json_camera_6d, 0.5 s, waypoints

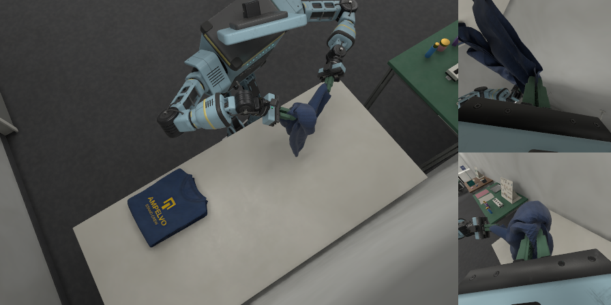R 245 -143 1223, 91 18 38, -5 94 -34, 10. L 434 -281 1397, -32 86 -40, 68 -9 -72, 3. Base. Camera 1623, -5 -36 -93
{"right": {"position": [0.245, -0.143, 1.223], "rotation": [0.416, -0.292, -0.861, -0.046, 0.939, -0.341], "gripper": 0.010}, "left": {"position": [0.434, -0.281, 1.397], "rotation": [0.656, 0.507, 0.559, 0.684, -0.085, -0.725], "gripper": 0.003}, "base": [0.000, 0.000, 0.000]}

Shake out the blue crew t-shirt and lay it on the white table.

{"right": {"position": [0.244, -0.129, 1.248], "rotation": [0.511, -0.276, -0.814, -0.048, 0.936, -0.347], "gripper": 0.005}, "left": {"position": [0.452, -0.320, 1.346], "rotation": [0.835, 0.438, 0.333, 0.442, -0.175, -0.879], "gripper": 0.004}, "base": [0.000, 0.000, 0.000]}
